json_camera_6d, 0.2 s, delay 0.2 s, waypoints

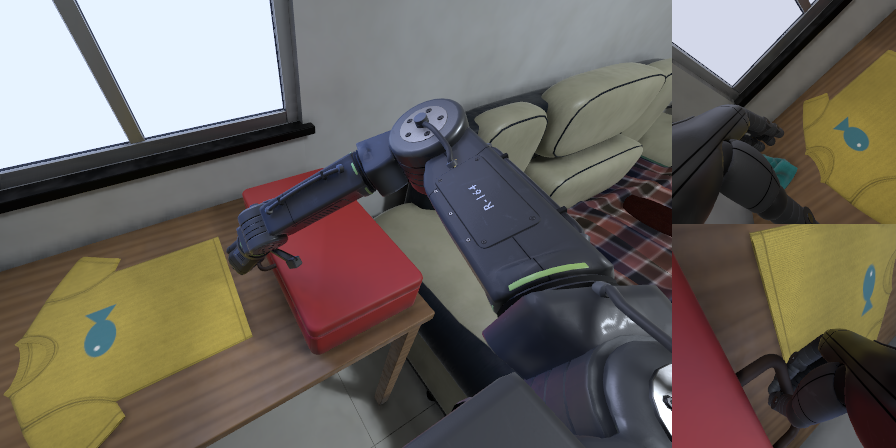R -178 75 676, 5 -3 100, -77 64 6, 0, tips 13 36 102, 18 43 103, 4 47 104, -11 48 103, -24 45 92. L -492 133 263, 0 71 71, 47 62 -62, 81, tips 13 10 103, 18 -89 104, 3 -90 105, -11 -90 102, -24 -88 86. Base. Head -28 45. Camera 629, 0 -71 -71
{"right": {"position": [-0.178, 0.075, 0.676], "rotation": [0.641, 0.768, -0.013, -0.766, 0.640, 0.061], "gripper": 0.000, "thumb": [0.013, 0.036, 0.102], "index": [0.018, 0.043, 0.103], "middle": [0.004, 0.047, 0.104], "ring": [-0.011, 0.048, 0.103], "little": [-0.024, 0.045, 0.092]}, "left": {"position": [-0.492, 0.133, 0.263], "rotation": [0.883, -0.332, 0.331, 0.469, 0.624, -0.625], "gripper": 0.081, "thumb": [0.013, 0.010, 0.103], "index": [0.018, -0.089, 0.104], "middle": [0.003, -0.090, 0.105], "ring": [-0.011, -0.090, 0.102], "little": [-0.024, -0.088, 0.086]}, "base": [0.000, 0.000, 0.000], "head": [-0.488, 0.785]}

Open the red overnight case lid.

{"right": {"position": [-0.172, 0.035, 0.639], "rotation": [0.639, 0.769, -0.008, -0.767, 0.638, 0.065], "gripper": 0.000, "thumb": [0.015, 0.052, 0.095], "index": [0.017, 0.036, 0.100], "middle": [0.003, 0.045, 0.102], "ring": [-0.011, 0.043, 0.101], "little": [-0.024, 0.045, 0.092]}, "left": {"position": [-0.492, 0.133, 0.262], "rotation": [0.883, -0.332, 0.331, 0.469, 0.626, -0.623], "gripper": 0.081, "thumb": [0.013, 0.010, 0.103], "index": [0.018, -0.089, 0.104], "middle": [0.003, -0.090, 0.105], "ring": [-0.011, -0.090, 0.102], "little": [-0.024, -0.088, 0.086]}, "base": [0.000, 0.000, 0.000], "head": [-0.486, 0.786]}
